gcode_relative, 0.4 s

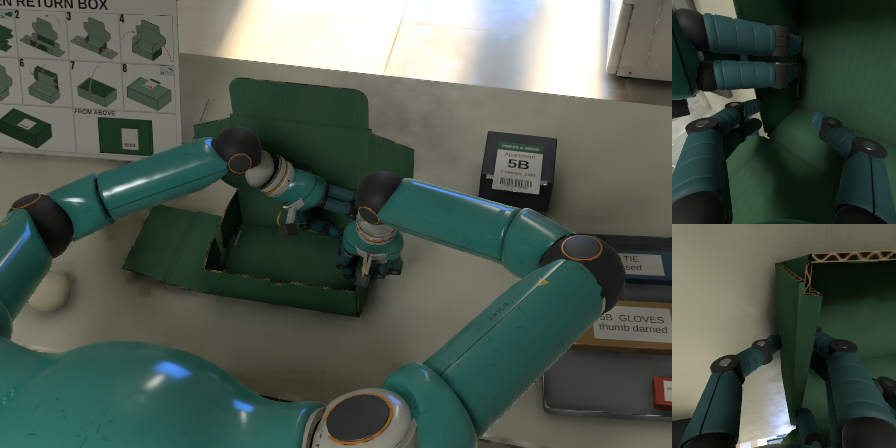R 536 -116 29, 19 16 -97, -6 99 15, 5, tips 0 -10 145, 12 12 148, -12 12 145. L 585 -77 75, 18 -64 -75, 9 77 -63, 54, tips 0 39 145, 12 -32 147, -12 -33 146. Base. Camera -245 -333 1061, 63 21 -75, 25 -97 -6

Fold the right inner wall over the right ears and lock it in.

T1 G91 G1 X0.0 Y0.0 Z0.0 A0.0 B0.0 C0.0 S0.1
T1 M100 (thumb) 0.0 -1.3 0.9
T1 M100 (index) 0.0 1.0 0.5
T1 M100 (middle) 0.0 2.1 1.9
T2 G91 G1 X-11.8 Y40.4 Z48.8 A5.0 B-0.1 C1.2 S59.5
T2 M100 (thumb) 0.0 5.0 0.5
T2 M100 (index) 0.0 -24.2 4.9
T2 M100 (middle) 0.0 -9.8 1.0
